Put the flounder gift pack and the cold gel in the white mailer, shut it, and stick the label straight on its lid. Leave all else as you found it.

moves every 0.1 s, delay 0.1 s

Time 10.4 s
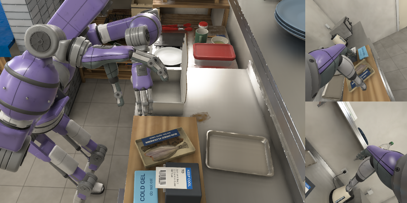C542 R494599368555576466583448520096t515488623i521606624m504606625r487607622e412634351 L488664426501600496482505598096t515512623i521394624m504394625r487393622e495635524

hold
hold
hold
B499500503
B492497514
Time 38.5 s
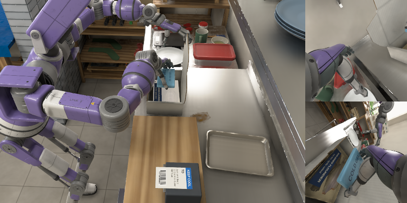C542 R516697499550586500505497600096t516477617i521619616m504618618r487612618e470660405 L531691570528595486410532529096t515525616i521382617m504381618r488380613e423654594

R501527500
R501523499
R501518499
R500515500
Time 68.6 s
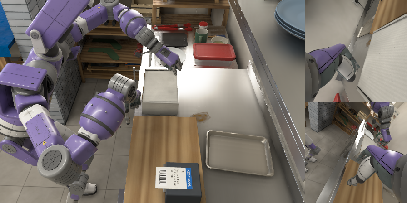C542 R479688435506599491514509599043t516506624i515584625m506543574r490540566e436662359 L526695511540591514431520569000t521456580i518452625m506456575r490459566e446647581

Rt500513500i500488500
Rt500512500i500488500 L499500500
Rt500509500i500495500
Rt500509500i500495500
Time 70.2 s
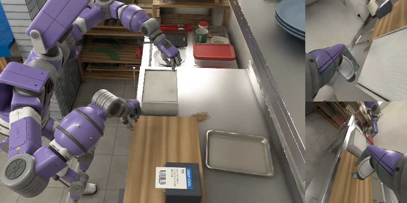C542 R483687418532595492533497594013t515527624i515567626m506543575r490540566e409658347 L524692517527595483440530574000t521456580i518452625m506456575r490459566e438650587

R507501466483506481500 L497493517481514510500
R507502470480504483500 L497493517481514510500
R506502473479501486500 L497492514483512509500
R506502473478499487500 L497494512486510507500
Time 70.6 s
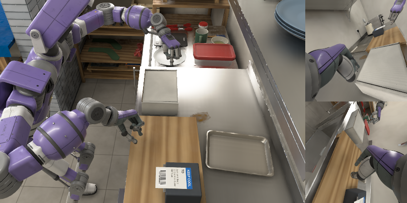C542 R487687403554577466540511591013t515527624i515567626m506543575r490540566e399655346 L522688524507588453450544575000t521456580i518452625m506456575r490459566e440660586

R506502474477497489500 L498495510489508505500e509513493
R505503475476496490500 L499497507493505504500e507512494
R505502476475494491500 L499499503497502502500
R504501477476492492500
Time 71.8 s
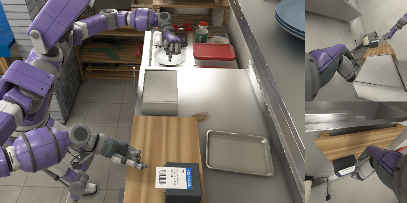C542 R491687373593502463520582554013t515527624i515567626m506543575r490540566e379644348 L520686527496580441454551573000t521456580i518452625m506456575r490459566e442664584

R500504484481482499500
R500504483482481499500
R501504483483480500500
R501503483484480500500
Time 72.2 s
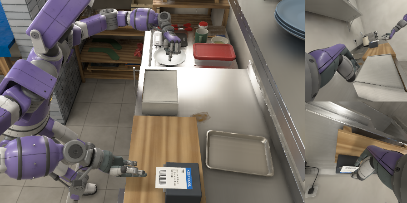C542 R492688367599494487510593536013t515527624i515567626m506543575r490540566e378635351 L521686527496580441454551573000t521456580i518452625m506456575r490459566e442664584

R502503483485479500500
R503502484486478501500
R504503484487476501500
R504503485488476501500
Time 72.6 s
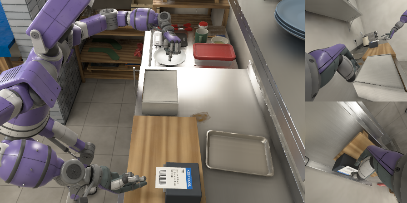C542 R493689361598496521501599516013t515527624i515567626m506543575r490540566e388621354 L520686527496580441454551573000t521456580i518452625m506456575r490459566e442664584

R504503485489476502500
R505503486491477503500
R506503488493479502500e527505499
R506503491495481502500
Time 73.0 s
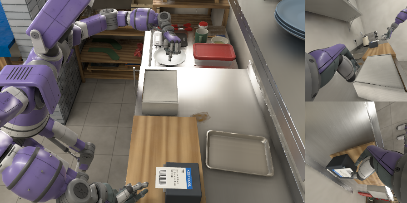C542 R494691356584504554495600500013t515527624i515567626m506543575r490540566e400620355 L521686527496580441454551573000t521456580i518452625m506456575r490459566e442664584

R506502495496485502500 L500500500
R505501498498491501500
hold
hold
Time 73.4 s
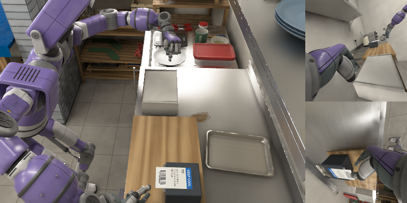C542 R496692355572509569493600494013t515527624i515567626m506543575r490540566e406623354 L521686527496580441454551573000t521456580i518452625m506456575r490459566e442664584

hold
hold
R506501505
R512501510
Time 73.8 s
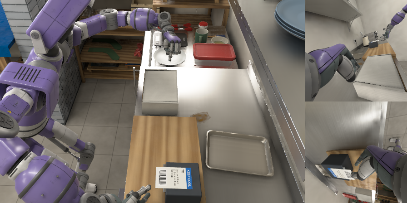C542 R496692355572509568494600494013t515527624i515567626m506543575r490540566e406623354 L521686527496580441454551573000t521456580i518452625m506456575r490459566e442664584

R514501513
R513501512
R512501512
R511501510
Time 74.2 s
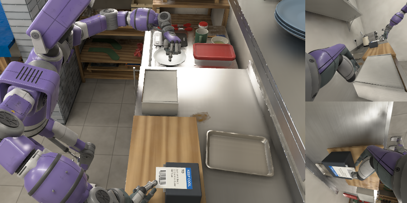C542 R503692361572508569494600494013t515527624i515567626m506543575r490540566e410624355 L521686527496580441454551573000t521456580i518452625m506456575r490459566e442664584

R507501506
hold
R500500500
hold
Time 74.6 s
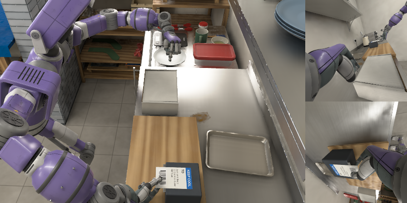C542 R505693362572508568494600494013t515527624i515567626m506543575r490540566e411624355 L521686527496580441454551573000t521456580i518452625m506456575r490459566e442664584

Rt500503500i500496500
Rt500505500i501494500
Ri501494500
Rt500504500i501494500
Rt500503500i500494500
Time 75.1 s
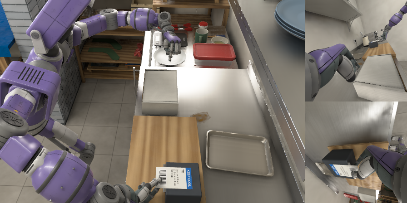C542 R505693362572508568494600494005t515531624i516560626m506543574r490540566e411624355 L521686527496580441454551573000t521456580i518452625m506456575r490459566e442664584

Rt500503500i500494500
Rt500504500i501494500
Rt500504500i501494499
Rt500504500
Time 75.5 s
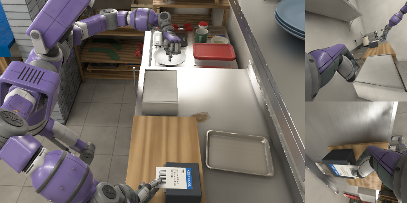C542 R505693362572508568494600494000t515535624i517554626m506543574r490540566e411624355 L521686527496580441454551573000t521456580i518452625m506456575r490459566e442664584

Rt500504500
Rt500504500
Rt500503499i500497499m500500499r500500499
Rt500506497i501492497m500500497r500500498
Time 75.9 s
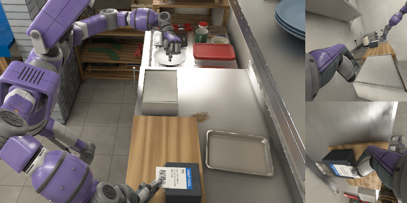C542 R505693362572508568494600494000t515538625i517552625m506543574r490540566e411624355 L521686527496580441454551573000t521456580i518452625m506456575r490459566e442664584

Rt501510496i502488496r500500497
Ri502489496m500500497r500500497
Rm500500497r500500497
Rt501511496m500500497r500500497e496504497
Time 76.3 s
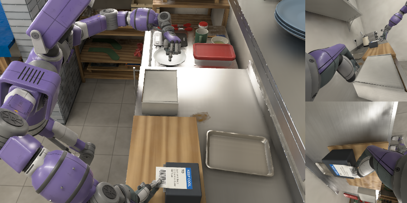C542 R505693362572508568494600494000t515538624i517550625m506543571r490540563e411624355 L521686527496580441454551573000t521456580i518452625m506456575r490459566e442664584

Rm500500497r500500497e490511493
Rm500500497r500500497e488516491
Rt501510497m500500497r500501497e488517491
Rm500500497e488519491
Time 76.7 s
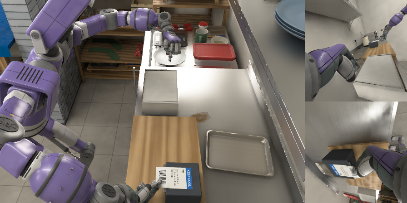C542 R505693362572509568494600494000t515539624i517550625m506543566r490540558e407630352 L521686527496580441454551573000t521456580i518452625m506456575r490459566e442664584

Re489519492
Rm500501498r500501499e490519493
Re491519494
Re491522494
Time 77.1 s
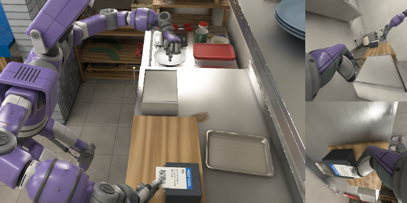C542 R505693362572509568494600494000t515539624i517550625m506544564r490542557e402638348 L521686527496580441454551573000t521456580i518452625m506456575r490459566e442664584

Rm500501499r500501499e492522495
Re492522496
Re495525496
Re496523497
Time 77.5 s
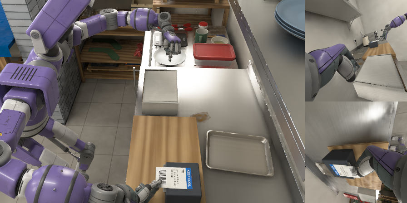C542 R505693362572509568494600494000t515539624i517550625m506545563r490543556e399648346 L521686527496580441454551573000t521456580i518452625m506456575r490459566e442664584

Re497517499
R500497500
R501492500e499505500
R502486500
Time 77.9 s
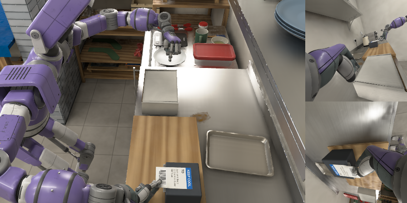C542 R505692362572509568494600494000t515539624i517550625m506545563r490543556e398652346 L521686527496580441454551573000t521456580i518452625m506456575r490459566e442664584

R503484500
R504480500
R504477500
R504472499
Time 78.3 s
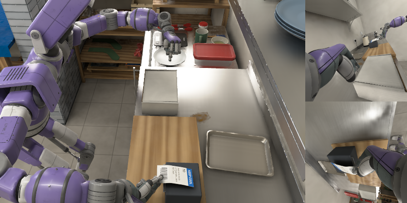C542 R506684363572508568494600494000t515539624i517550625m506545563r490543556e399659346 L520686527496580441454551573000t521456580i518452625m506456575r490459566e442664584

R503468501
R502473514500500501500
R500485532
R500493544500500502500
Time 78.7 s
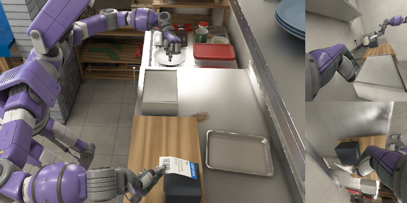C542 R507672366572509568493600494000t515539624i517550625m506545563r490543556e402662346 L521686527496580441454551573000t521456580i518452625m506456575r490459566e442664584

R500499547500500502500
R500501548500499502500
R500502548500499502500
R500502547500500502500
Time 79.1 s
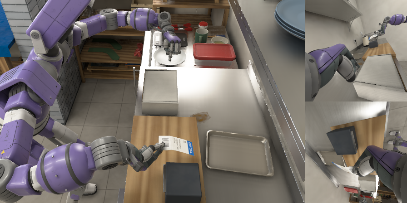C542 R507672387572512569490599494000t515539624i517550625m506545563r490543556e406666347 L521686527496580441454551573000t521456580i518452625m506456575r490459566e442664584

R499502549501500503500
R499503549501500503500
R500503548500500503500
R499504547500500503500
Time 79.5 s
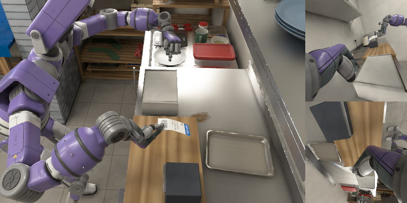C542 R506673408572514568486599494000t515539624i517550625m506545563r490543556e416673351 L521686527496580441454551573000t521456580i518452625m506456575r490459566e442664584

R499504548
R499504548500500502500
R499504548500500503500
R498505548501500503500
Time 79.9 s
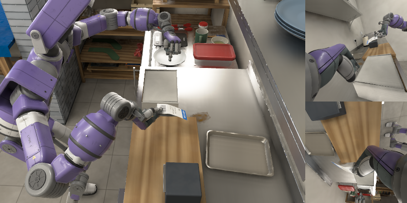C542 R506675432571518568481598494000t515539624i517550625m506545563r490543556e431679359 L521686527496580441454551573000t521456580i518452625m506456575r490459566e442664584

R498505547501500503500
R498504548500499503500
R498503547500499503500
R498504548500500503500
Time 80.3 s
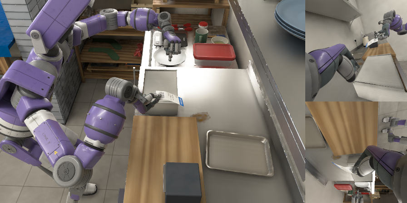C542 R505677451570520569478597494000t515539624i517550625m506545563r490543556e446682371 L521686527496580441454551573000t521456580i518452625m506456575r490459566e442664584

R498503548500500503500
R499502548500500503500
R499503549500500503500
R499504547500500502500
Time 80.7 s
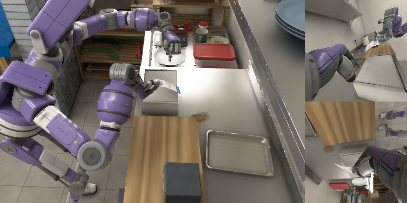C542 R504678472569523568473596494000t515539624i517550625m506545563r490543556e458682388 L521686527496580441454551573000t521456580i518452625m506456575r490459566e442664584

R500504546501500502500t502510497
R500505538501500502500
R500507527500500502500
R500506515
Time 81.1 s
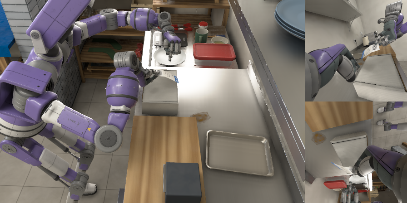C542 R503681491568525568470595495000t515539624i517550625m506545563r490543556e464682402 L521686527496580441454551573000t521456580i518452625m506456575r490459566e442664584

R499502505
hold
R500500500
hold
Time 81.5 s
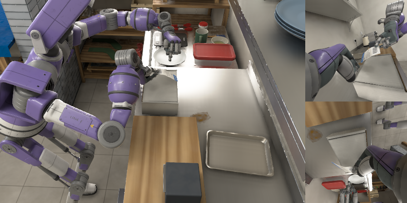C542 R503681492568526568470595495000t515539624i517550625m506545563r490543556e465683403 L521686527496580441454551573000t521456580i518452625m506456575r490459566e442664584

R500502500504502503500 L500501496
R500505501509504508500 L499502490
R500507502512505512500 L498502485
R500508502513506513500 L498502483e501507498
